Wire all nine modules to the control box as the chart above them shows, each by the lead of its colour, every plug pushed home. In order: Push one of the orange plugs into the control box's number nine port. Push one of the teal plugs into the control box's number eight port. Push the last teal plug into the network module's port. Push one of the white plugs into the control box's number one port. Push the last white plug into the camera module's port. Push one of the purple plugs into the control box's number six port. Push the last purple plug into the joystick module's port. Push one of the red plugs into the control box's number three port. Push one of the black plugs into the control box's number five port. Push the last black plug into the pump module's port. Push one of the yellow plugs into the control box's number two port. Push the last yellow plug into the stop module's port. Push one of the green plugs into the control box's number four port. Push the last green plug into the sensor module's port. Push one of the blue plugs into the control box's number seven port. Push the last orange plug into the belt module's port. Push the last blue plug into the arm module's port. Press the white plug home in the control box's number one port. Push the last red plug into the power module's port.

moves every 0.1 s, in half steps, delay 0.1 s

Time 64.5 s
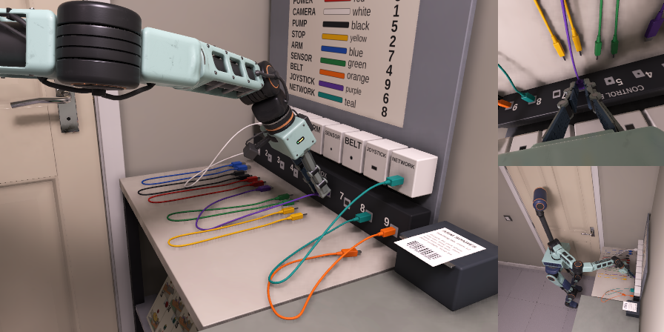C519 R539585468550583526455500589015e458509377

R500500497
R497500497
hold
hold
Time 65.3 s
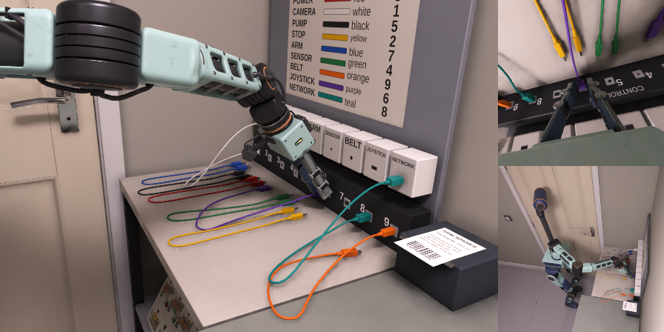C519 R538586467551582526455500589026e458508375

hold
hold
R495488497
R483478496
R461474508e498484489
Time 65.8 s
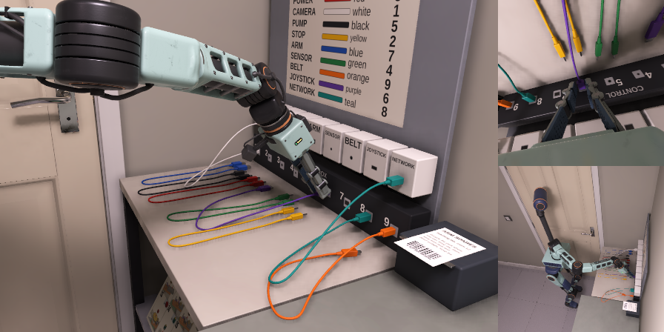C519 R538585467551582526455500589022e458508375

R443480526e499488496
R429494547499498501500e503492516
R421506562e505494530
R418514567e507504542
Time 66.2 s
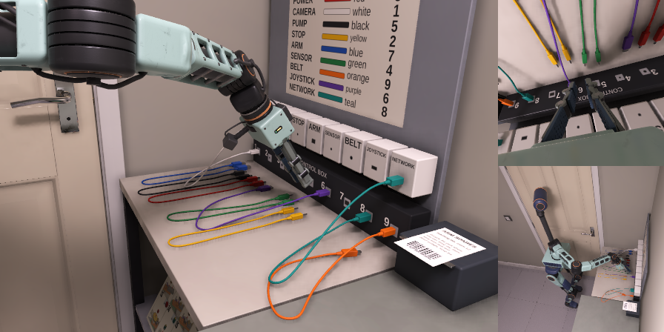C519 R529581471552581527455500589022e458504374

R421512567e507506547
R425516566e506510546
R443520556e504516544
R466522540e504516534
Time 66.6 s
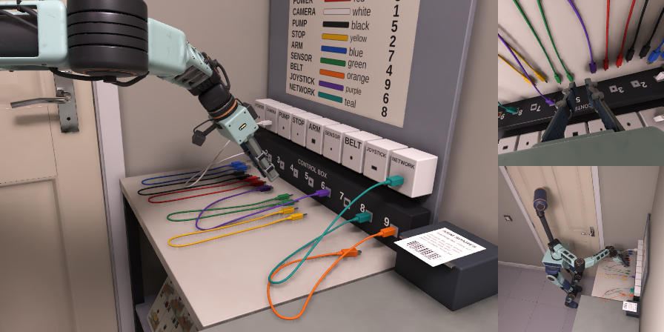C519 R509584487551582526454500589022e459506383

R489520521e502512520
R499512508
R500506503
hold
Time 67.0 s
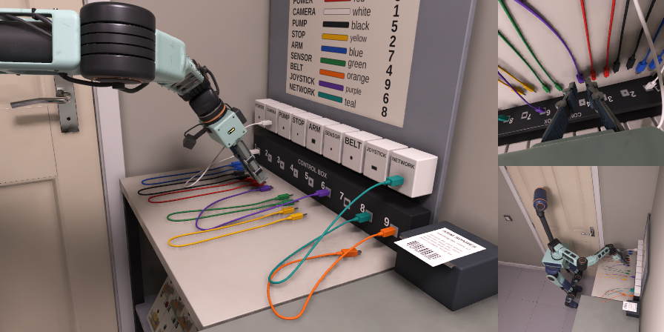C519 R505588492551582526454500589022e459508389

hold
hold
R504508502
R507516505
R508522506
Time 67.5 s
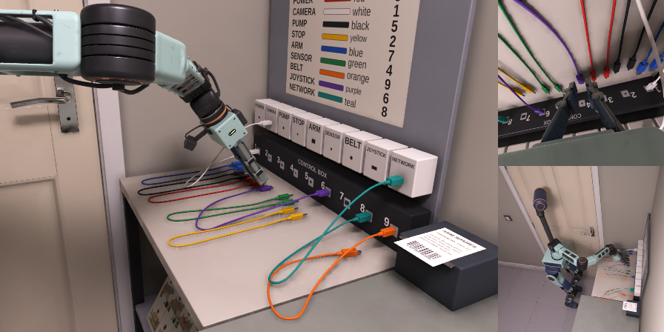C519 R505589493551582526454500589022e459509389

R510524505
R505520503
R504514502
hold
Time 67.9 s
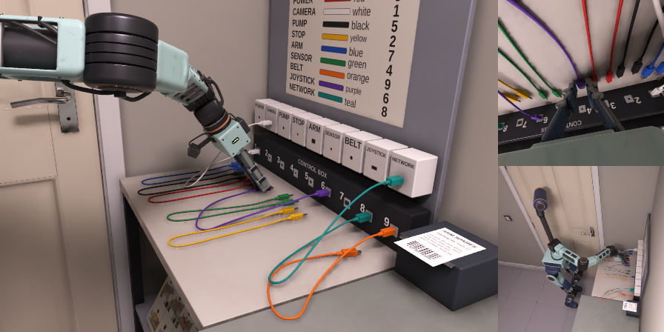C519 R507594494551582526454500589022e459511391

R500502500
R499500499500500500478
hold
R500500500
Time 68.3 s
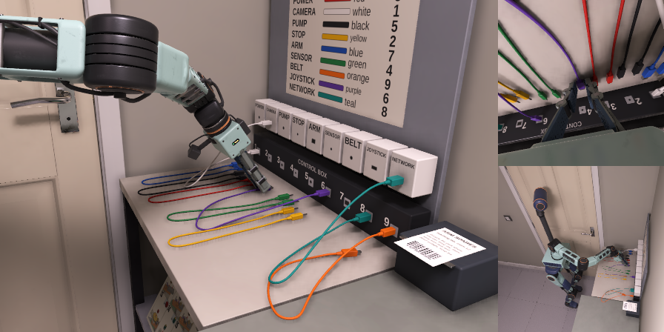C519 R507594494551582526454500589017e459512391

hold
hold
hold
R500488500
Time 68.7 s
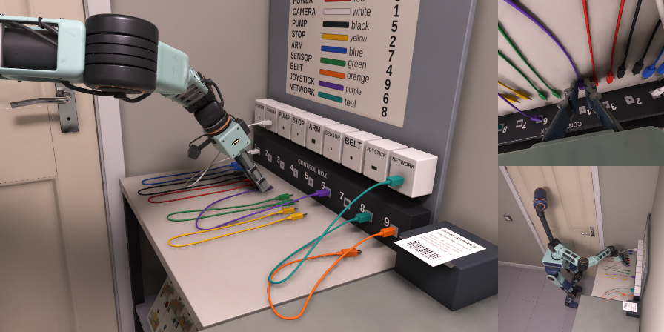C519 R507594494551582526454500589015e459512391

R500472500
R501442499e502472493
R504420496500502500500e499460490
R513418481e497452476
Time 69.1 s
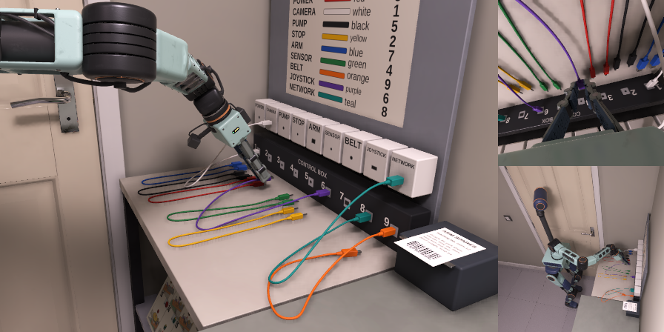C519 R507585494551582526454500589015e459508390

R522430462e495458459
R539450436e494472442
R550472418500500500500e491486433
R556480413e487490428
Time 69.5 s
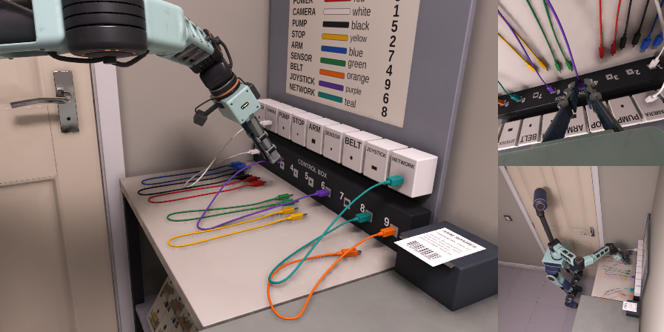C519 R513572483551582526455500589015e458500382

R557478410e484488431
R557478407e483490435
R557480407e481492439
R557480410e481494445
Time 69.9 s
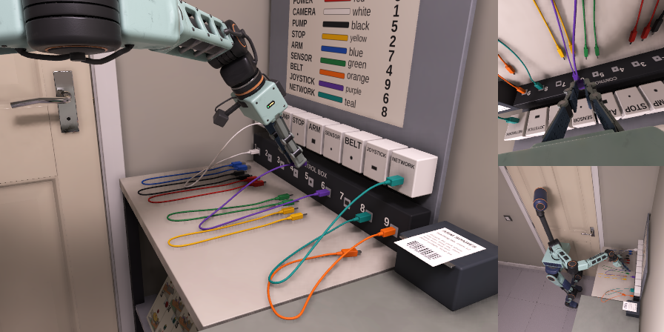C519 R526567463551582526455500589015e455497366

R558478409499502499500e479498446
R557478410
R557482410
R555484430e489506475
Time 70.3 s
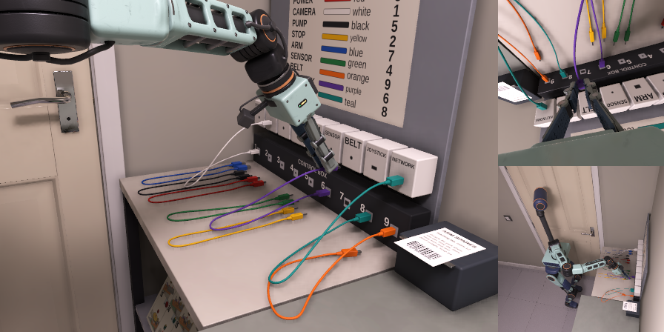C519 R538563443552582525455500589015e451496355

R551488455
R539494481
R526496499
R512498505
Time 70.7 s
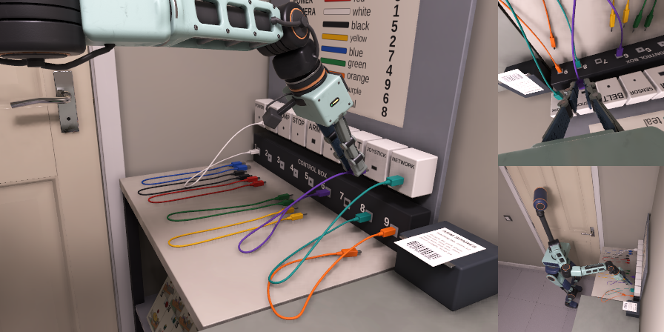C519 R548560435551582526455500589015e450498353

R505500503
hold
hold
R500500500
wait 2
R503500500
R504500502
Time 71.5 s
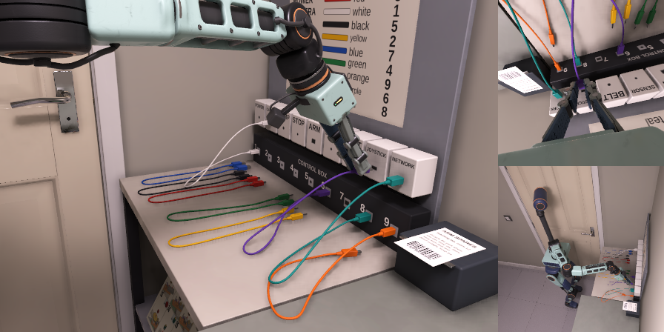C519 R549560436552582525455501589015e451498355

R505500503501500501500
R507500505
R510500505
R512500505
